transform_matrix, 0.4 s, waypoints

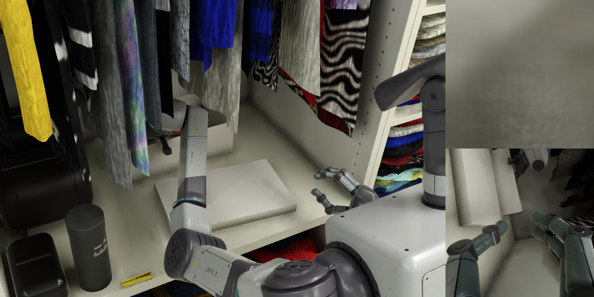R 503 -80 119, 91 42 1, 6 -15 99, 32, tips 0 -25 145, 12 24 146, -12 24 146. L 929 204 67, 67 0 -74, -3 100 -2, 44, tips 0 30 145, 12 -31 146, -12 -31 146. Camera -199 585 910, 70 -39 -60, -46 -89 4
right matrix: -0.420 0.061 0.906 0.503 0.893 -0.153 0.424 -0.080 0.165 0.986 0.010 0.119; gripper: 0.032; thumb: 0.000 -0.025 0.145; index: 0.012 0.024 0.146; middle: -0.012 0.024 0.146
left matrix: -0.739 -0.028 0.673 0.929 -0.036 0.999 0.003 0.204 -0.673 -0.022 -0.739 0.067; gripper: 0.044; thumb: 0.000 0.030 0.145; index: 0.012 -0.031 0.146; middle: -0.012 -0.031 0.146

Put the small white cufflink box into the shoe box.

right matrix: -0.420 0.061 0.906 0.503 0.893 -0.153 0.424 -0.080 0.164 0.986 0.010 0.119; gripper: 0.031; thumb: 0.000 -0.024 0.145; index: 0.012 0.024 0.147; middle: -0.012 0.023 0.147
left matrix: -0.751 -0.027 0.660 0.929 -0.032 0.999 0.005 0.204 -0.659 -0.017 -0.752 0.064; gripper: 0.047; thumb: 0.000 0.031 0.145; index: 0.012 -0.033 0.146; middle: -0.012 -0.033 0.146
